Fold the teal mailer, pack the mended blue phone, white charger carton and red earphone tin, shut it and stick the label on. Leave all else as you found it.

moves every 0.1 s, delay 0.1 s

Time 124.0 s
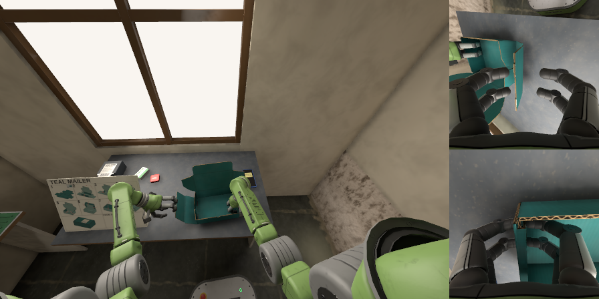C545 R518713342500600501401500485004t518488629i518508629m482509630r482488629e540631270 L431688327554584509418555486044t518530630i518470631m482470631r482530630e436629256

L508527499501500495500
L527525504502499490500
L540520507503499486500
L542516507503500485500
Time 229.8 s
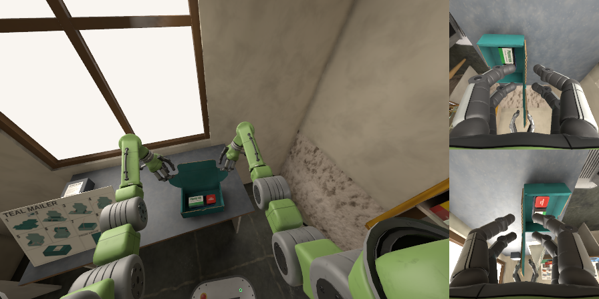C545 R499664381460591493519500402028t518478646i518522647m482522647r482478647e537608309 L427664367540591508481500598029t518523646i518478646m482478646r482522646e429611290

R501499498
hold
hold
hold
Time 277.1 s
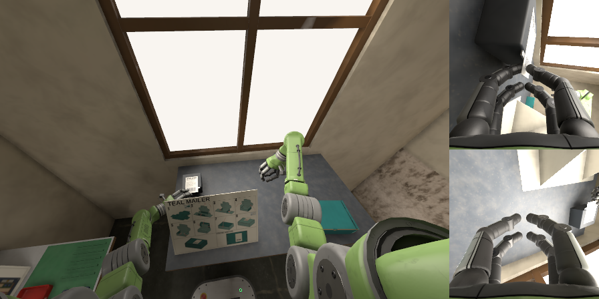C545 R554669366466593489406465498007t519488647i518512646m482511647r482489647e559617298 L446702358569526567518403518000t518508647i518493647m482494647r482508647e431634266

L499475506t500492496i500511495m500512494r500489495e506498492
L498464510t500484491i500523486m500524486r500477486
L498462511t500477486i500533477m500534477r500467477
L498461512m500534477
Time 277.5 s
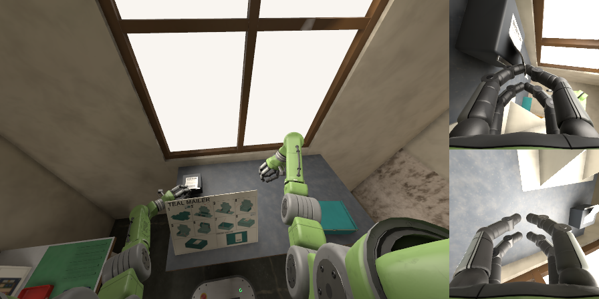C545 R554670366466593489406465498007t519488647i518512646m482511647r482489647e559617298 L445689363569526567518403518000t518505646i518495645m482496646r482506646e433633263

L498459512500500500500i500531479
L498455513499500501500
L498450513498501502500
L498447514498501502500
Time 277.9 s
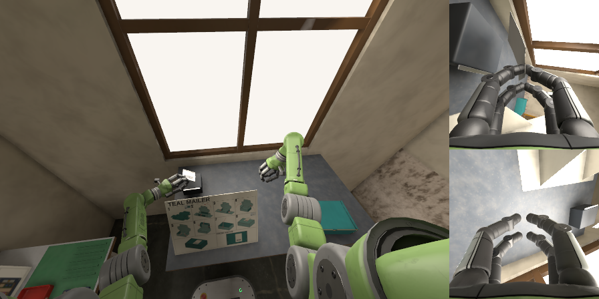C545 R554670366466593489406465498007t519488647i518512646m482511647r482489647e559617298 L445671368569528567520404520000t518505645i518495645m482496646r482506646e435627262

L498446514498500502500
L498445514498500503500
L498445513498500503500
L497445513498500502500
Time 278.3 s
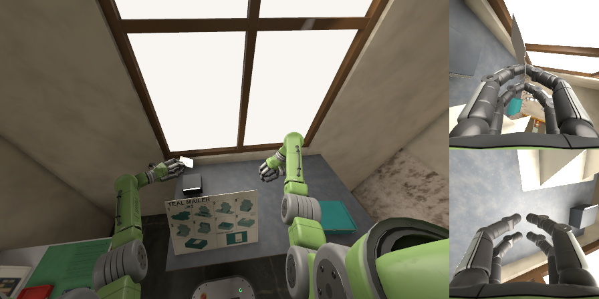C545 R554670366466593489406465498007t519488647i518512646m482511647r482489647e559617298 L444648374567534566524406523000t518505645i518495645m482496646r482506646e435619264

L497446514497500502500
L498457511498501502500
L499479504
L500495500
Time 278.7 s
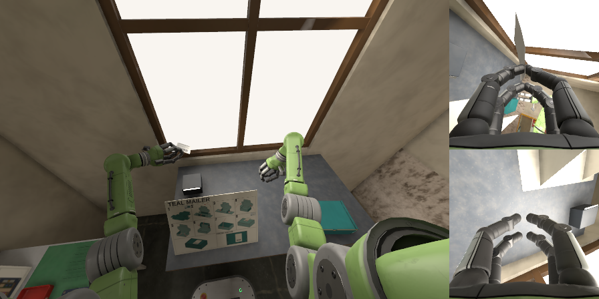C545 R554670366466593489406465498007t519488647i518512646m482511647r482489647e559617298 L443632379567537564527407526000t518505645i518495645m482496646r482506646e433612268

hold
hold
hold
hold
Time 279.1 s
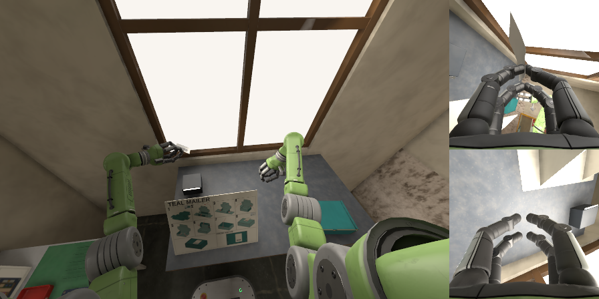C545 R554670366466593489406465498007t519488647i518512646m482511647r482489647e559617298 L443632379567537565526407526000t518505645i518495645m482496646r482506646e433612268

L500499498
hold
hold
hold
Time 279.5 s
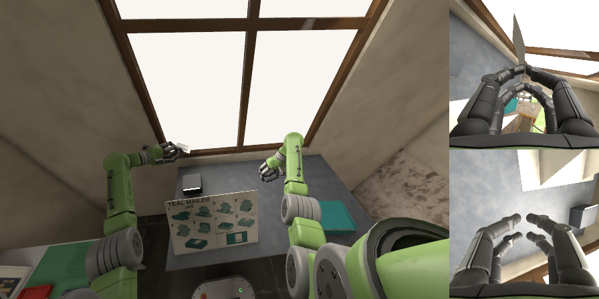C545 R554670366466593489406465498007t519488647i518512646m482511647r482489647e559617298 L443632379567537565526407526000t518505645i518495645m482496646r482506646e433612268

B499498500
B496492500
B492484500
B487475501
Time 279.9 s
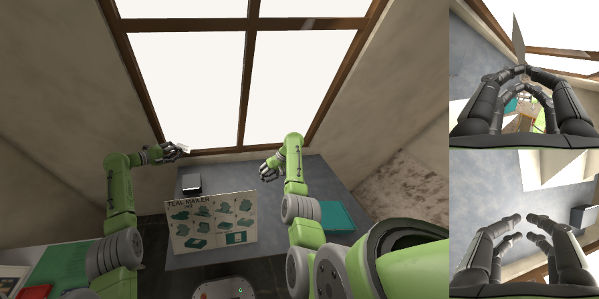C545 R555670366466593489406466498007t519488647i518512646m482511647r482489647e560617297 L444632378567537564526407526000t518505645i518495645m482496646r482506646e434612268

B483467501
B479459501
B476453501
B474448501
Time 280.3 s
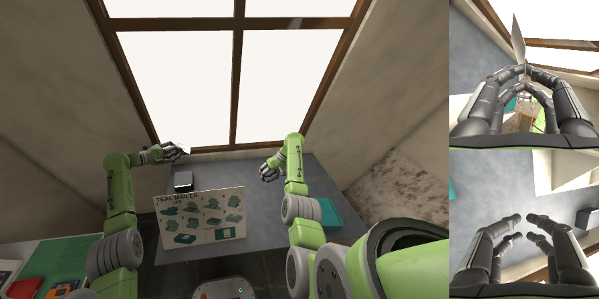C545 R555670366466593489406465498007t519488647i518512646m482511647r482489647e560617297 L443632379567537564526407526000t518505645i518495645m482496646r482506646e434612268

L501500499 B472444501
B470440502
B468438502
B468438502
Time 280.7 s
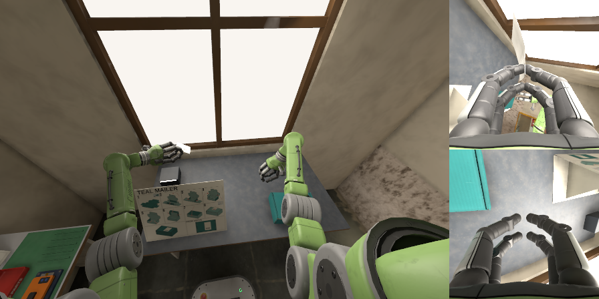C545 R555670366466593489406465498007t519488647i518512646m482511647r482489647e560617297 L443632379567537564526407526000t518505645i518495645m482496646r482506646e434612268

B468438501
B470440501
B471443501
B473448502
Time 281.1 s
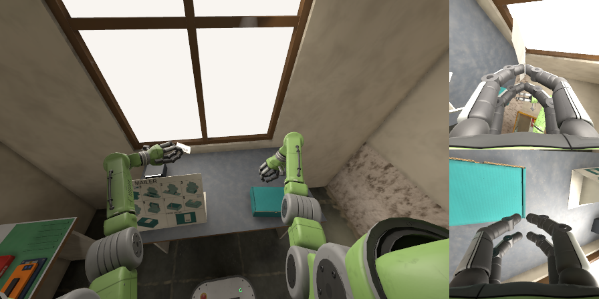C545 R554670367465593489406465498007t519488647i518512646m482511647r482489647e555617299 L442632379567537565527407526000t518505645i518495645m482496646r482506646e429612270

B476453501
B480459501
B483466501
B486474501
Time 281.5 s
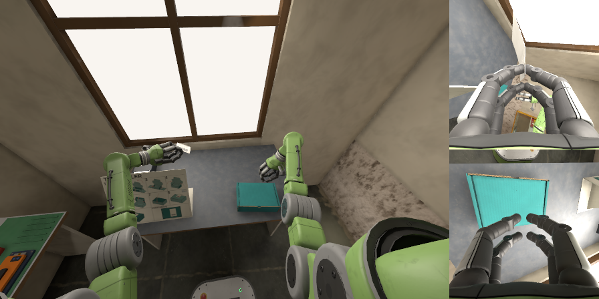C545 R553670367465593489406465498007t519488647i518512646m482511647r482489647e556617299 L442632379567537565527407526000t518505645i518495645m482496646r482506646e431612269

B491483500
B496491500
hold
hold
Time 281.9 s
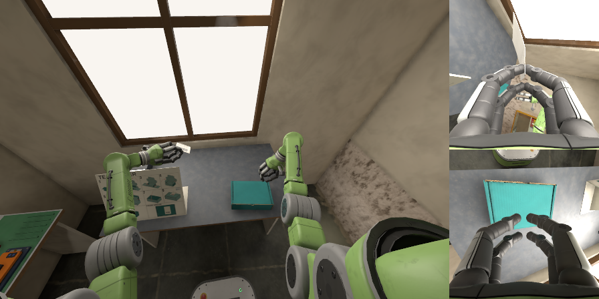C545 R553670367465593489406465498007t519488647i518512646m482511647r482489647e558617299 L442632379567537565527407526000t518505645i518495645m482496646r482506646e432612269

hold
hold
hold
hold
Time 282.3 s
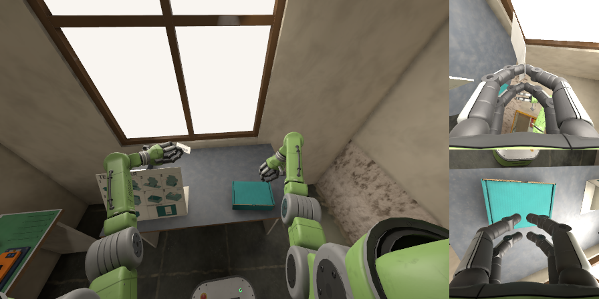C545 R554670366466593489406465498007t519488647i518512646m482511647r482489647e559617298 L443632379567537565526407526000t518505645i518495645m482496646r482506646e434612268

hold
hold
hold
R500499499500498500500 L503501498
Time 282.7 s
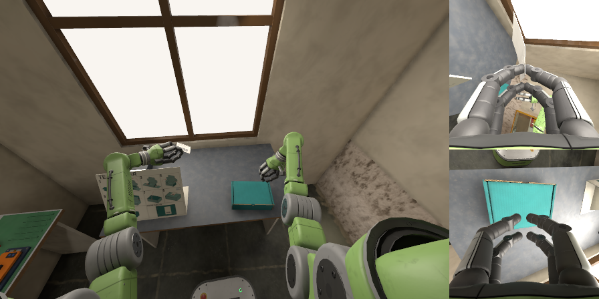C545 R554670366466593489406465498007t519488647i518512646m482511647r482489647e559617298 L443632379567537565526407526000t518505645i518495645m482496646r482506646e434612268

R504500500503490499500 L526504491500501500500
R508502500505480497500 L551509483500503500500
R510503501506475496500 L563512479500503500500
R510503501506475497500 L564513479500503500500
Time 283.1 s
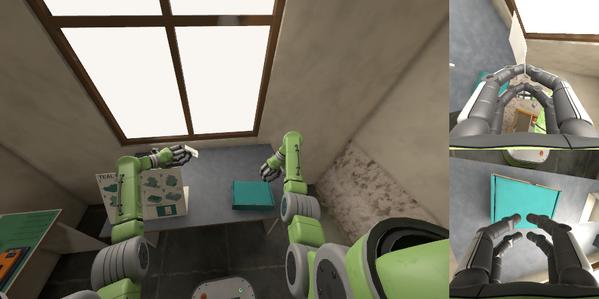C545 R558671367473595486410470468007t519488647i518512646m482511647r482489647e559618300 L464636373569537562528407525000t518505645i518495645m482496646r482506646e441615261

R509503501506475497500 L562516480500503500500
R508503502506475496500 L559520481500504500500
R508502502507475496500 L557524482500504499500
R508503501507475496500 L556527482501503499500
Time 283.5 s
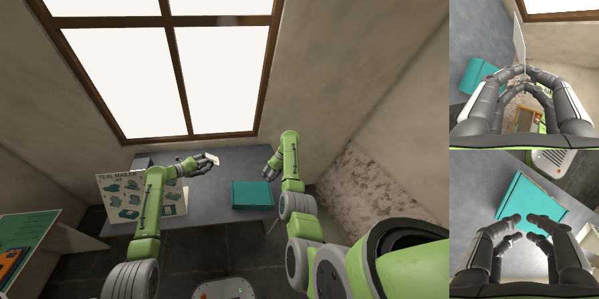C545 R562673368482598487427478435007t519488647i518512646m482511647r482489647e558620301 L490646365572538559529407524000t518505645i518495645m482496646r482506646e448619252

R508502501506476496500 L554531482501503500500
R509502501506476496500 L554534482500503500500
R509503501506475497500 L552537482500503499500
R509503501506475497500 L551539483500503499500
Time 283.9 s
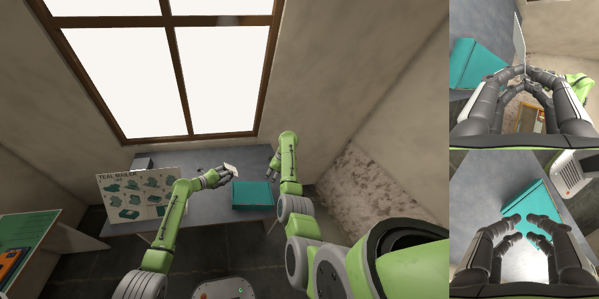C545 R566674369490599490451487414007t519488647i518512646m482511647r482489647e558624301 L511659359574537556530407523000t518505645i518495645m482496646r482506646e452624248

R509503501506475496500 L550539484500503500500
R509503501506475496500 L550539484
R509503500506475496500 L550539484500502500500
R508502500506477497500 L546536484500503500500
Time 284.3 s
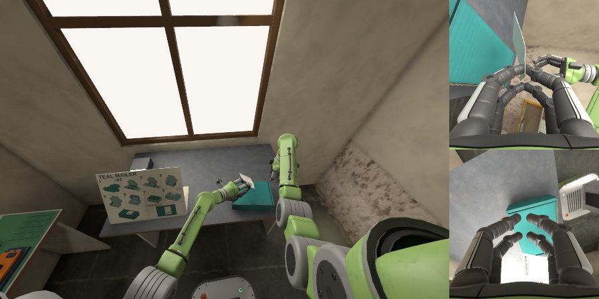C545 R571676371499600498490498400007t519488647i518512646m482511647r482489647e557628298 L536678352576538553531407522000t518505645i518495645m482496646r482506646e457630251

R505501499504486498500 L529522490
L510508496
hold
hold
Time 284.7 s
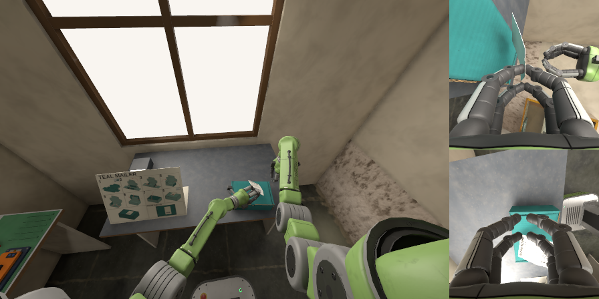C545 R571677371500600500498500400007t519488647i518512646m482511647r482489647e557630296 L540682350576538552531407521000t518505645i518495645m482496646r482506646e459632252

R498499499500499500500
R499499499
R500499499500500500500 L499499500
L499498500
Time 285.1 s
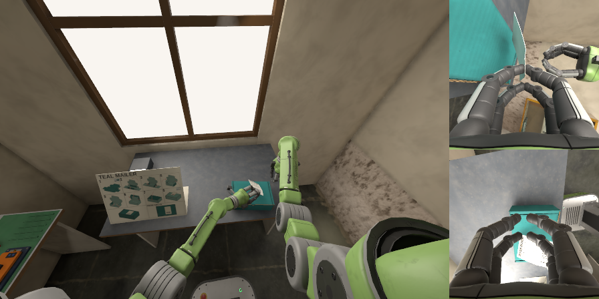C545 R572677371500600500499500400007t519488647i518512646m482511647r482489647e557630296 L540682350577538552531407521000t518505645i518495645m482496646r482506646e460632253

hold
hold
hold
R484501499 L499510498501499499500
